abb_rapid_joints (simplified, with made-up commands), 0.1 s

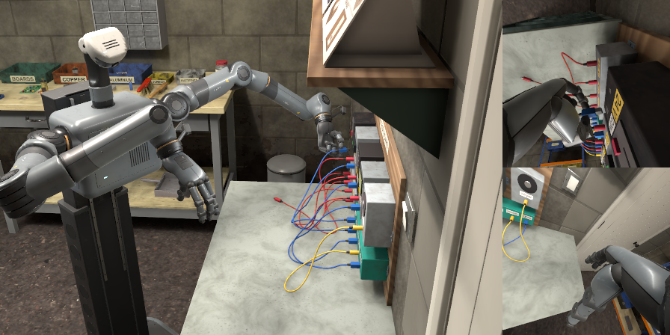R joints 80 59 -49 113 -113 95 -114, 502 -49 341, 0 0 -100, 100 0 0, 96, tips 17 -13 122, 29 106 123, 6 107 125, -18 107 121. L joints 37 105 -103 58 23 73 -106, 432 695 200, 91 -42 -7, 15 19 97, 1, tips 16 -34 107, 25 -57 110, 6 -45 63, -14 -43 56. Torso joints 704. Base. Camera 1384 -763 1002, -62 64 -45, 73 68 -3
T_ROB_R: MoveAbsJ [79.9,58.6,-48.6,112.6,-112.7,95.1,-114.2], v10, fine, tool0;
T_ROB_R: g_MoveTo 96.0;
T_ROB_R: Set_thumb [16.8,-12.7,121.9];
T_ROB_R: Set_index [29.1,106.0,123.5];
T_ROB_R: Set_middle [5.6,107.0,124.6];
T_ROB_R: Set_ring [-18.0,106.8,121.1];
T_ROB_L: MoveAbsJ [37.4,105.4,-102.6,58.2,23.3,72.5,-106.4], v10, fine, tool0;
T_ROB_L: g_MoveTo 0.8;
T_ROB_L: Set_thumb [16.1,-33.9,107.4];
T_ROB_L: Set_index [24.9,-57.4,109.7];
T_ROB_L: Set_middle [5.6,-45.0,63.3];
T_ROB_L: Set_ring [-13.6,-43.2,56.3];
Set_torso [704.5];
Set_base [0.0,0.0,0.0];

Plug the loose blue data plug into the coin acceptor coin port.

T_ROB_L: MoveAbsJ [37.7,104.2,-102.4,55.9,22.5,72.9,-105.4], v100, fine, tool0;
T_ROB_L: g_MoveTo 0.0;
T_ROB_L: Set_thumb [18.8,-43.2,103.3];
T_ROB_L: Set_index [23.9,-47.5,103.6];
T_ROB_L: Set_middle [5.6,-45.0,63.4];
T_ROB_L: Set_ring [-13.6,-43.2,56.4];
